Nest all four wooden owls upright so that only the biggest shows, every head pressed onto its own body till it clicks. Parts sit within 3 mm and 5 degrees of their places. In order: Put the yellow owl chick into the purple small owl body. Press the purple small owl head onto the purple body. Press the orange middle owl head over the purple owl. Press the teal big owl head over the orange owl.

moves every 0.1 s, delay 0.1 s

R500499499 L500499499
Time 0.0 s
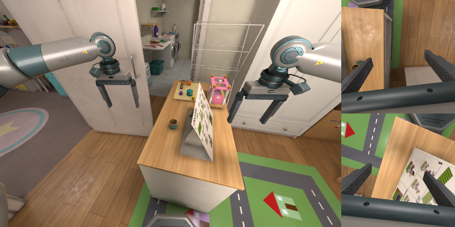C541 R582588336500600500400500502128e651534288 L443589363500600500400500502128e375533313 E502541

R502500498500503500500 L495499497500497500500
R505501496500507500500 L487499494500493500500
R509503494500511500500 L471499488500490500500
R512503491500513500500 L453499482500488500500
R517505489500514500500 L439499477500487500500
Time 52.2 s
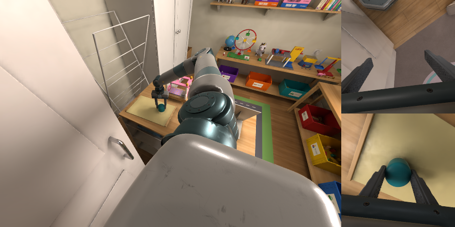C550 R482685419500600500400500510058e544568391 L422586108500600500558500418128e497540073 E435550

R523456481
R536454470
R544458460
R549466453
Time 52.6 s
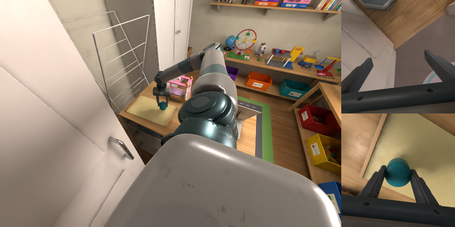C550 R487674415500600501400500510058e555561389 L422586107500600500558500418128e497540073 E435550

R551472448e556470477
R551477446e554472474
R552481444499501500500
R554485445
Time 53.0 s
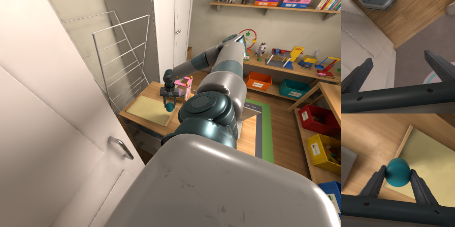C550 R502664401500600501400500510058e572551382 L422586108500600500558500418128e497540074 E435550

R556487446
R558489449e545471464
R560490451
R563492455
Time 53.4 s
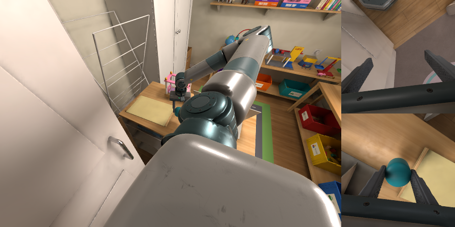C550 R519660385500600501401500510058e586542373 L422586108500600500558500418128e497540074 E435550

R566494459
R568495463e537467453
R569497465
R569498466
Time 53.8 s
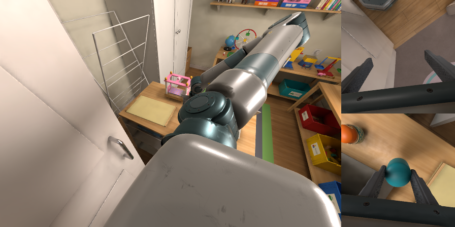C550 R539657372499600500401499510058e599531360 L422586108500600500558500418128e497540074 E435550

R569500466e527469452
R567502465e523474454
R563505466e521480457
R551507470e516488466
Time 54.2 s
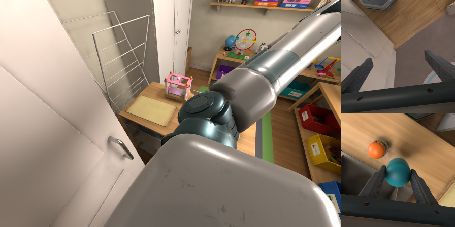C550 R563658360499600500401499510058e610520341 L422586108500600500558500418128e496540074 E435550

R537509477e512496476
R521507486e507499487
Re503500495
hold
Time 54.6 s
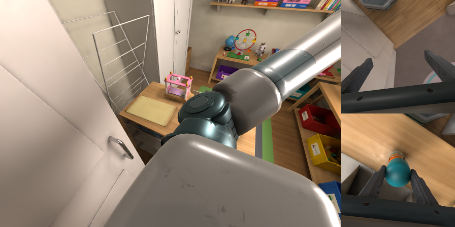C550 R574660354499600500401499510058e613519336 L422586108500600500558500418128e496540074 E435550

hold
hold
hold
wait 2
R498500502
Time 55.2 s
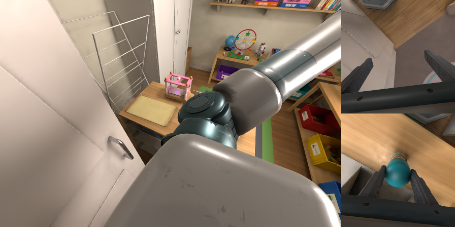C550 R575660353500600500401500510058e613519335 L422586108500600500558500418128e496540074 E435550

hold
hold
hold
hold
R499505500
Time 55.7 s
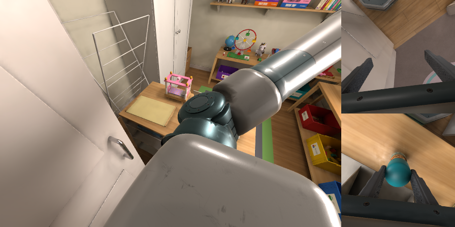C550 R575661353500600500401500510058e613519336 L422586108500600500558500418128e496540074 E435550

R499511500
R499522500
R499529501
R500531500
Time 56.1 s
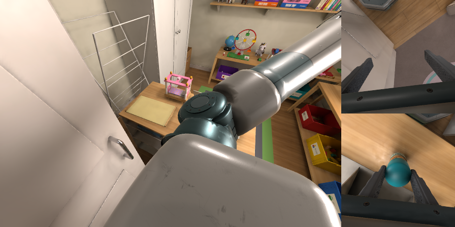C550 R575665353500600500401500510058e613522336 L422586108500600500558500418128e496540074 E435550

R499527500
R500522500
R499517500
R499514500
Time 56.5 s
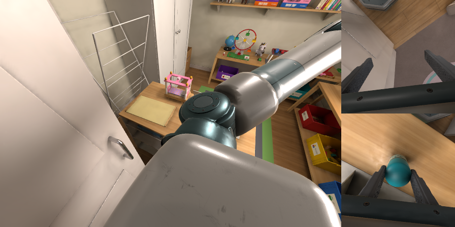C550 R575673353500600500401500510058e615532339 L422586108500600500558500418128e496540074 E435550

R499513500
R499512500
hold
R500509501
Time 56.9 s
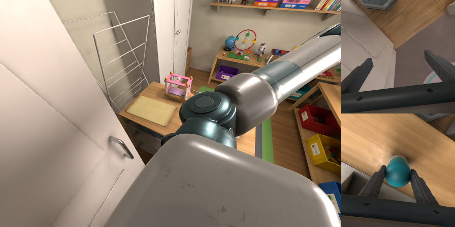C550 R575675354500600501401500510059e615535340 L422587108500600500558500418128e497540075 E435550

hold
hold
hold
R500504501
R500500501500500500519
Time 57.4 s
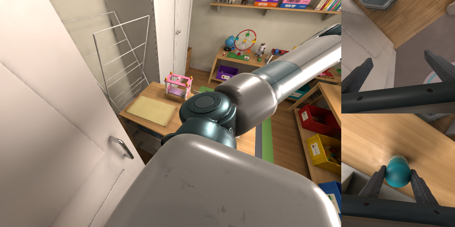C550 R575675354500600500401500510058e615535340 L422587108500600500558500418128e497540075 E435550

hold
hold
R499498500
R499496499
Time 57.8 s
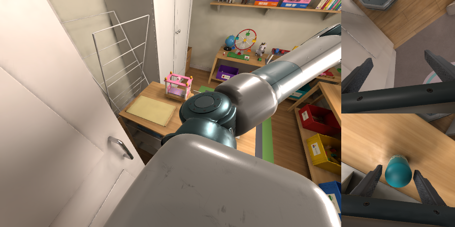C550 R575675353500600500401500510077e615535339 L422586108500600500558500418128e496540074 E435550

R499490499
R499481500e499482495
R499464500e496464491
R498449498e493448486
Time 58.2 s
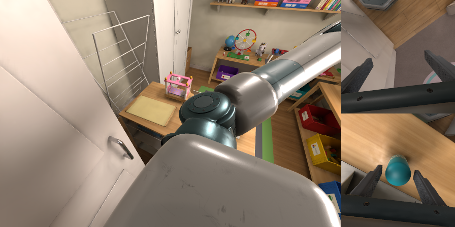C550 R575672353500600501401500510077e615532339 L422586108500600500558500418128e496540074 E435550

R494440488e493442477
R489441478
R486453474e493456478
R487467476e491466488
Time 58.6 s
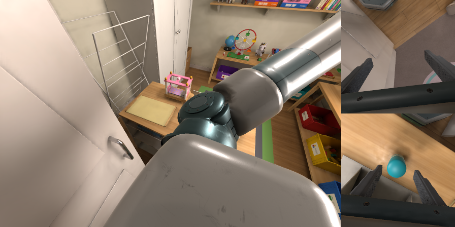C550 R573655349500600501401500510077e613517333 L422586108500600500558500418128e496540074 E435550

R491481484
hold
hold
hold
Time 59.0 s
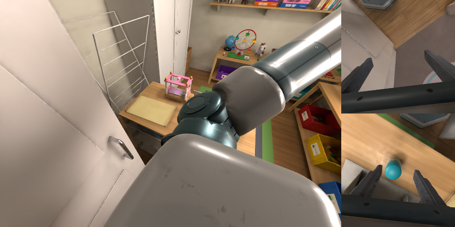C550 R571648344500600501401500510077e611508330 L422586108500600500558500418128e497540074 E435550

hold
hold
hold
hold
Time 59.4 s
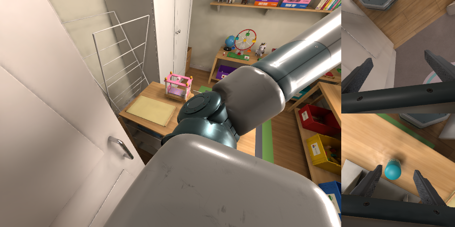C550 R571648344500600501401500510077e611508330 L422586108500600500558500418128e496540074 E435550

hold
hold
hold
hold
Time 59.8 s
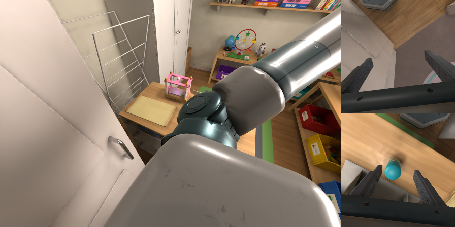C550 R571648344500600501401500510077e611508330 L422586108500600500558500418128e496540074 E435550

done
